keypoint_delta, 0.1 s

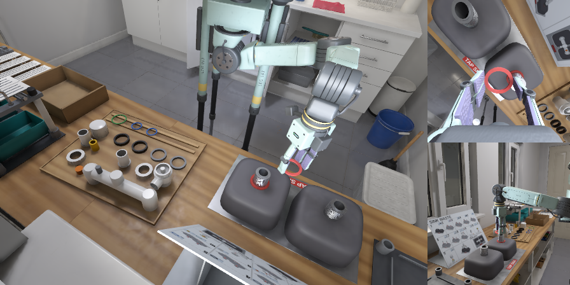R 247 469 392, -1 100 1, -90 -1 -43, 56. Base. Camera 659, 5 72 69, 100 -7 0

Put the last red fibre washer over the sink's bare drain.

R553503462498500495506500499 B500500500
